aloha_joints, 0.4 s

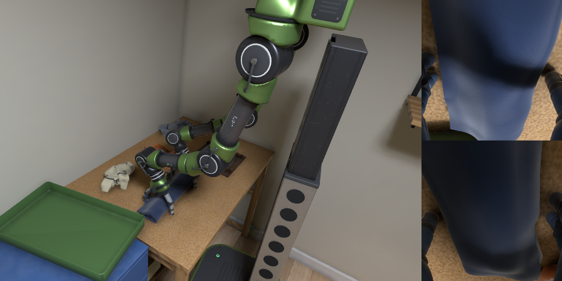R joints -23 10 60 20 -104 30, 391 -49 17, 0 0 -100, 99 -14 0, 124, tips 0 -71 146, 12 70 147, -12 70 147. L joints -11 8 62 2 -110 2, 406 157 18, 0 0 -100, -99 14 0, 124, tips 0 71 145, 12 -70 147, -12 -70 147. Torso joints 816. Base. Camera -36 956 939, 25 -81 -52, -92 -37 13
[-0.184, 0.142, 1.088, 0.030, -1.923, 0.043, 0.98, 0.000, 0.071, 0.145, 0.012, -0.070, 0.147, -0.012, -0.070, 0.147, -0.404, 0.177, 1.040, 0.349, -1.820, 0.521, 0.98, 0.000, -0.071, 0.146, 0.012, 0.070, 0.147, -0.012, 0.070, 0.147, 0.816, 0.000, 0.000, 0.000]

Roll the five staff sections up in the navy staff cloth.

[-0.184, 0.143, 1.087, 0.030, -1.922, 0.042, 0.68, 0.000, 0.051, 0.146, 0.012, -0.049, 0.147, -0.012, -0.050, 0.147, -0.410, 0.169, 1.051, 0.347, -1.816, 0.528, 0.69, 0.000, -0.051, 0.146, 0.012, 0.051, 0.147, -0.012, 0.050, 0.147, 0.816, 0.000, 0.000, 0.000]
